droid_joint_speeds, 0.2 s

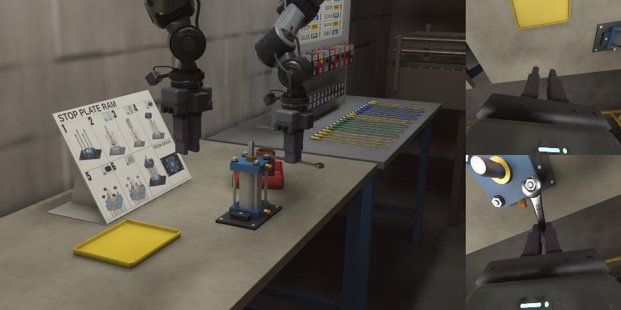R joints 51 11 -109 103 -73 -43 16, 198 -18 167, 0 -1 -100, -22 -97 1, 13. L joints 81 63 -121 122 -57 -24 -56, 302 309 255, 0 0 -100, -32 -95 0, 20. Torso joints 712. Base. Camera -312 1336 564, 43 -86 -26, -89 -45 1

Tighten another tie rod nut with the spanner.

[0.07, -0.21, -0.03, -0.17, 0.01, 0.12, 1.02, 0.93, 0.00, 0.00, 0.00, 0.00, 0.00, 0.00, 0.00, 0.78, -0.002, 0.000, 0.000, 0.00]
